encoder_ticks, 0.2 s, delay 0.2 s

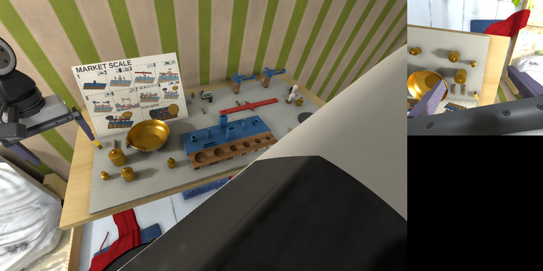R joints -65 106 69 111 67 103 128, 654 45 263, 0 0 -100, 0 100 0, 110. Torso joints 652. Base. Head -39 47. Camera 231 -50 593, 52 -43 -73, -63 -77 0
1304,3253,2832,3316,2810,3218,3509,110,652,0,0,2048,1601,2586

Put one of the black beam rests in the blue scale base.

1307,3254,2834,3315,2810,3217,3507,110,652,1,-4,2045,1601,2586
